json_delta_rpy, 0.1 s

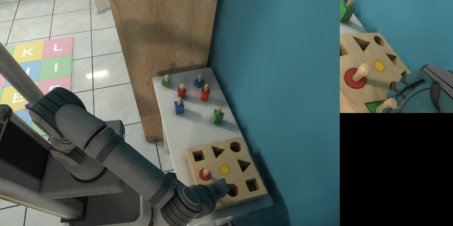R 474 -186 97, 4 4 -100, 94 34 5, 12, tips 12 27 104, 19 52 105, 5 51 105. Base. Camera 355 -315 725, 3 55 -84, 100 -10 -3

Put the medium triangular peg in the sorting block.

{"arm": {"position": {"x": 2.7, "y": 9.1, "z": 8.4}, "rotation": {"roll": 0.0, "pitch": 0.0, "yaw": -0.8}, "grip": 0.22, "thumb": {"thumb_x": -0.1, "thumb_y": -3.0, "thumb_z": 0.0}, "index": {"index_x": 0.2, "index_y": 3.2, "index_z": -0.1}, "middle": {"middle_x": 0.0, "middle_y": 3.2, "middle_z": 0.0}}}
